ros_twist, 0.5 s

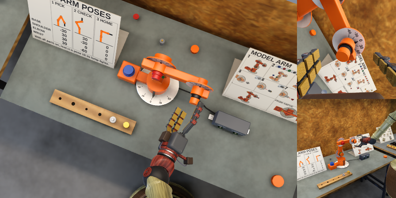R 598 171 335, 94 -11 -31, 25 -38 89, 112. Base. Camera 405 253 1417, 16 6 -99, 36 -93 0

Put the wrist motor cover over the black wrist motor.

twist: {linear: {x: 0.022, y: 0.009, z: 0.035}, angular: {x: -0.28, y: 0.64, z: -0.11}}
gripper: {position: 0.117}
cmd_vel: {linear: {x: 0.000, y: 0.000}, angular: {z: 0.000}}
